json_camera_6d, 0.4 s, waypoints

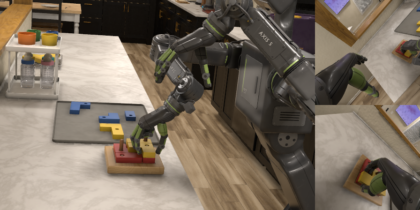R -26 135 1593, -12 95 30, -98 -7 -17, 43, tips 15 18 124, 24 76 125, 6 76 125, -10 40 62, -22 40 56. L 65 -62 1290, -9 96 28, 99 12 -11, 96, tips 15 12 123, 21 -106 124, 4 -106 125, -13 -107 122, -28 -104 102. Base. Camera 1555, 9 -96 -28
{"right": {"position": [-0.026, 0.135, 1.593], "rotation": [0.144, 0.312, -0.939, -0.983, -0.068, -0.173], "gripper": 0.043, "thumb": [0.015, 0.018, 0.124], "index": [0.024, 0.076, 0.125], "middle": [0.006, 0.076, 0.125], "ring": [-0.010, 0.040, 0.062], "little": [-0.022, 0.040, 0.056]}, "left": {"position": [0.065, -0.062, 1.290], "rotation": [0.142, -0.267, 0.953, 0.986, 0.123, -0.112], "gripper": 0.096, "thumb": [0.015, 0.012, 0.123], "index": [0.021, -0.106, 0.124], "middle": [0.004, -0.106, 0.125], "ring": [-0.013, -0.107, 0.122], "little": [-0.028, -0.104, 0.102]}, "base": [0.000, 0.000, 0.000]}

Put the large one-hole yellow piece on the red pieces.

{"right": {"position": [-0.027, 0.084, 1.595], "rotation": [0.311, 0.320, -0.895, -0.943, -0.011, -0.332], "gripper": 0.049, "thumb": [0.015, 0.014, 0.124], "index": [0.024, 0.079, 0.125], "middle": [0.006, 0.079, 0.125], "ring": [-0.010, 0.040, 0.065], "little": [-0.022, 0.039, 0.060]}, "left": {"position": [0.065, -0.062, 1.290], "rotation": [0.141, -0.266, 0.953, 0.986, 0.123, -0.112], "gripper": 0.096, "thumb": [0.015, 0.012, 0.123], "index": [0.021, -0.106, 0.124], "middle": [0.004, -0.106, 0.125], "ring": [-0.013, -0.107, 0.122], "little": [-0.028, -0.104, 0.102]}, "base": [0.000, 0.000, 0.000]}
